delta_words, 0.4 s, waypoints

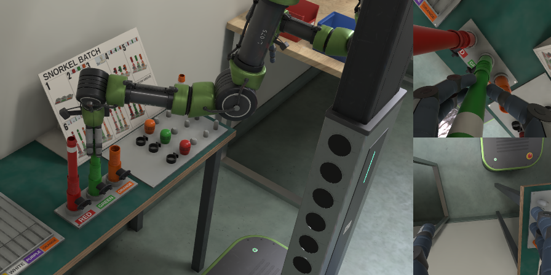R 296 1038 1737, 0 100 -1, -60 0 -80, 126, tips 0 -75 146, 12 74 147, -12 74 147. L -196 1044 1245, 2 100 -10, -17 10 98, 15, tips 0 13 141, 12 -16 145, -12 -22 147. Base. Camera 1984, 6 62 79, 99 -10 0

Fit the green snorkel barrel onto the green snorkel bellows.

R right 0i500500500m500500500 L right 1 up 24 tipaway 0 open 3t500501500i500497500m500499499 B500500500
